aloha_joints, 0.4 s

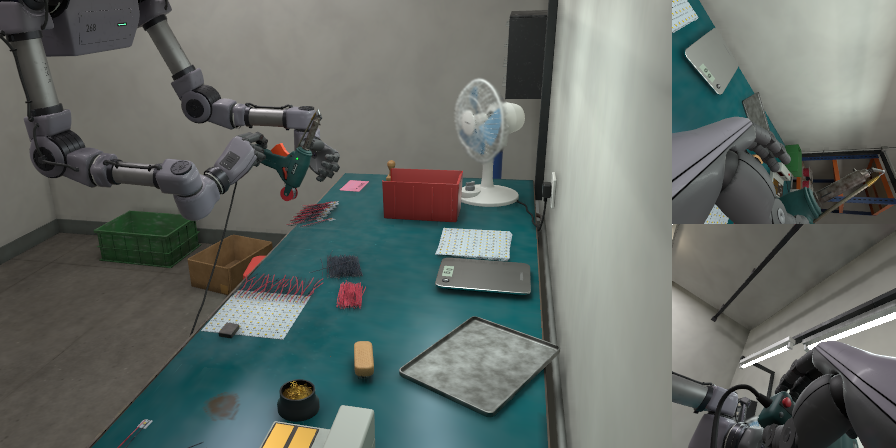R joints -2 -1 89 115 -67 -82, 432 11 326, 23 95 -22, 38 12 92, 30, tips 17 23 124, 22 69 125, 5 67 125, -12 43 56, -28 40 51. L joints 17 5 71 94 -63 30, 560 67 313, -6 -96 28, -88 18 44, 58, tips 15 -10 124, 24 -84 126, 5 -84 125, -14 -83 122, -36 -84 109. Torso joints 674. Base. Camera 1023 -1335 683, -27 90 -35, 96 27 -4
[0.295, 0.095, 1.233, 1.641, -1.098, 0.518, 0.61, 0.015, -0.010, 0.124, 0.024, -0.084, 0.126, 0.005, -0.084, 0.125, -0.014, -0.083, 0.122, -0.036, -0.084, 0.109, -0.039, -0.013, 1.558, 2.005, -1.164, -1.438, 0.31, 0.017, 0.023, 0.124, 0.022, 0.069, 0.125, 0.005, 0.067, 0.125, -0.012, 0.043, 0.056, -0.028, 0.040, 0.051, 0.674, 0.000, 0.000, 0.000]

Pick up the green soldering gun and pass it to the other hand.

[0.251, -0.024, 1.337, 1.442, -1.069, 0.651, 0.61, 0.015, -0.011, 0.124, 0.024, -0.084, 0.126, 0.005, -0.084, 0.125, -0.014, -0.084, 0.122, -0.036, -0.085, 0.110, -0.038, -0.013, 1.557, 2.007, -1.166, -1.444, 0.16, 0.018, 0.065, 0.106, 0.020, 0.047, 0.118, 0.005, 0.048, 0.116, -0.012, 0.042, 0.056, -0.028, 0.040, 0.051, 0.674, 0.000, 0.000, 0.000]
